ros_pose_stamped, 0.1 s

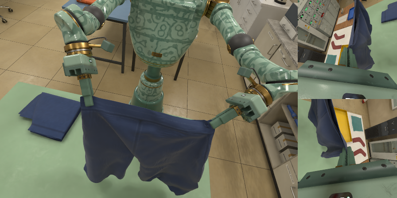R 723 -148 1361, 60 37 -71, 75 2 66, 3. L 707 201 1362, 47 -71 -53, -75 0 -66, 4. Base. Camera 1031 9 1756, -68 0 -74, -15 98 14
right_pose: {position: {x: 0.7228, y: -0.1480, z: 1.3607}, orientation: {x: 0.598, y: 0.704, z: 0.364, w: 0.120}}
right_gripper: {position: 0.0032}
left_pose: {position: {x: 0.7074, y: 0.2011, z: 1.3624}, orientation: {x: 0.513, y: -0.708, z: 0.485, w: 0.022}}
left_gripper: {position: 0.0036}
base: {forward: 0.0000, left: 0.0000, turn_left: 0.000}

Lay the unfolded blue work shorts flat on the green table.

right_pose: {position: {x: 0.7232, y: -0.1484, z: 1.3401}, orientation: {x: 0.598, y: 0.703, z: 0.365, w: 0.121}}
right_gripper: {position: 0.0018}
left_pose: {position: {x: 0.7081, y: 0.2004, z: 1.3414}, orientation: {x: 0.513, y: -0.708, z: 0.486, w: 0.020}}
left_gripper: {position: 0.0056}
base: {forward: 0.0000, left: 0.0002, turn_left: 0.000}
